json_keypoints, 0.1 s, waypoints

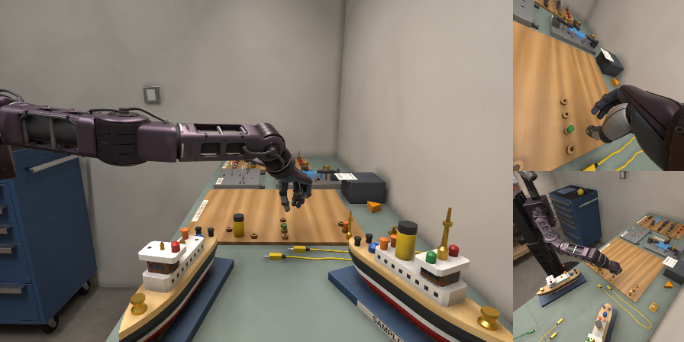R 504 -610 87, 6 2 -100, 98 -18 6, 19, tips 13 24 105, 20 56 106, 5 55 105, -8 34 55, -18 33 49. Base. Camera -98 -955 357, 77 58 -26, 60 -80 -1
{"arm": {"points": [496.9, -612.7, 206.6, 485.1, -606.4, 85.7, 523.7, -613.5, 88.0], "thumb": [12.8, 23.5, 104.7], "index": [20.3, 55.6, 105.7], "middle": [5.5, 55.4, 105.0], "ring": [-8.1, 33.6, 55.2], "little": [-18.2, 32.8, 49.4]}, "base": [0.0, 0.0, 0.000]}

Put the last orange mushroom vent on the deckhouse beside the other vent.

{"arm": {"points": [494.8, -610.6, 208.7, 482.9, -604.3, 87.9, 521.5, -611.4, 90.1], "thumb": [13.0, 23.6, 104.7], "index": [20.4, 56.4, 105.9], "middle": [5.5, 55.8, 105.1], "ring": [-8.2, 34.4, 54.8], "little": [-17.8, 33.2, 48.6]}, "base": [18.5, -24.8, 0.000]}
